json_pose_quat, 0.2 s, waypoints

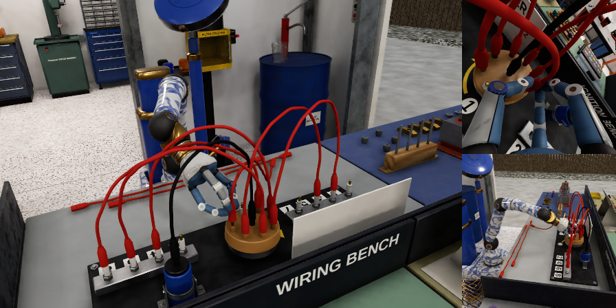R 679 -45 147, 79 30 -54, 43 -89 13, 9, tips 0 -18 146, 6 7 143, -8 7 144. Base. Camera 1258 -283 592, -82 36 -45, 42 91 -4
{"arm": {"position": [0.679, -0.045, 0.147], "rotation": [0.049, -0.849, -0.225, -0.476], "gripper": 0.009, "thumb": [0.000, -0.018, 0.146], "index": [0.006, 0.007, 0.143], "middle": [-0.008, 0.007, 0.144]}, "base": [0.000, 0.000, 0.000]}

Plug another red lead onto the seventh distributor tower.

{"arm": {"position": [0.679, -0.045, 0.141], "rotation": [0.050, -0.849, -0.224, -0.477], "gripper": 0.008, "thumb": [0.001, 0.010, 0.128], "index": [-0.003, -0.013, 0.130], "middle": [-0.007, -0.009, 0.139]}}
